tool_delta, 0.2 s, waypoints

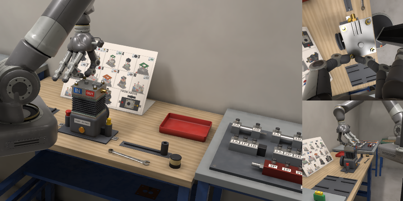R -213 592 1592, 9 99 -15, -61 -6 -79, 11, tips 0 -18 158, 30 125 157, 0 16 160, -30 122 159. Base. Camera 1596, 4 39 92, 100 -9 0

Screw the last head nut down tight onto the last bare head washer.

R500500500500500500491t500504500i500499501m500496500r500502498 B500500500
